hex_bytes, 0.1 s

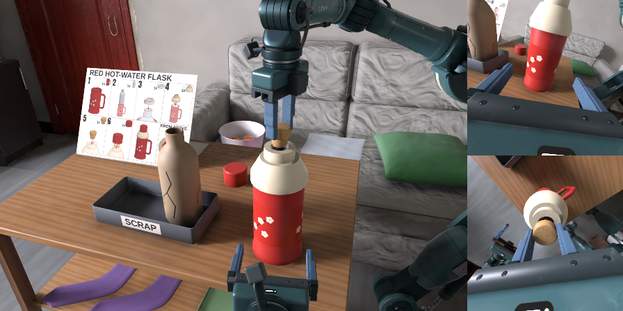R 76 294 633, 0 100 0, 67 0 74, 40. L 54 467 479, 15 6 99, 99 0 -15, 110. Base. Camera 596, -2 48 88, 100 4 0

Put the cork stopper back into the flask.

7FF807845800800800BAE800800800800800800000800800800
